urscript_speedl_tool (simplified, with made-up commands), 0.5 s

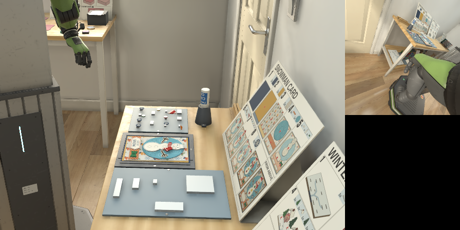R -385 621 1698, 2 100 -3, 65 -4 -76, 25, tips 16 19 106, 17 75 108, 6 44 74, -10 40 66. Base. Camera 645, 1 45 89, 100 -2 0

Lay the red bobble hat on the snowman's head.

speedl(in_tool([0.000, 0.002, 0.001, 0.00, 0.00, 0.00]), a=5)
rq_move(189)
set_thumb([0.000, 0.000, 0.000])
set_index([0.000, 0.000, 0.000])
set_middle([0.000, 0.000, 0.000])
set_ring([0.000, 0.000, 0.000])
set_base([0.012, 0.000, -0.111])
